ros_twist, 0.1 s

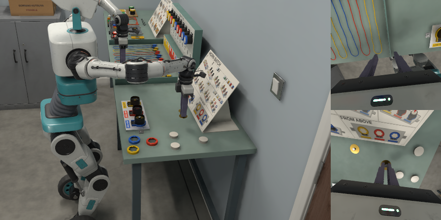R 506 -348 77, 1 0 -100, -13 -99 0, 11. L 330 194 131, 0 0 -100, -13 -99 0, 60. Base. Camera -80 -1683 937, 30 81 -50, 95 -32 5

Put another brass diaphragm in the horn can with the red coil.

right_twist: {linear: {x: -0.177, y: 0.151, z: 0.006}, angular: {x: 0.00, y: 0.00, z: 0.00}}
right_gripper: {position: 0.000}
left_twist: {linear: {x: 0.000, y: 0.000, z: 0.000}, angular: {x: 0.00, y: 0.00, z: 0.00}}
left_gripper: {position: 0.060}
cmd_vel: {linear: {x: 0.000, y: 0.000}, angular: {z: 0.00}}
